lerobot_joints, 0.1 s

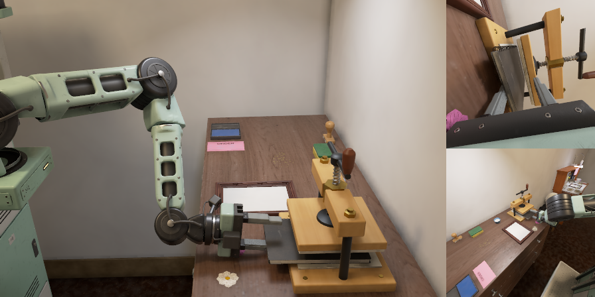R joints -47 89 -36 117 32 -82 134, 775 -71 56, 99 0 -10, 10 0 99, 53. Torso joints 794. Camera 680 -853 625, -1 91 -42, 100 0 -3
{"j1.pos": -47.1, "j2.pos": 89.5, "j3.pos": -36.1, "j4.pos": 117.5, "j5.pos": 32.2, "j6.pos": -81.7, "j7.pos": 134.2, "grip.pos": 48, "t1.pos": 794.2}

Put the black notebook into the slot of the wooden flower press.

{"j1.pos": -47.1, "j2.pos": 89.3, "j3.pos": -36.1, "j4.pos": 117.7, "j5.pos": 32.1, "j6.pos": -81.7, "j7.pos": 134.2, "grip.pos": 65, "t1.pos": 794.3}
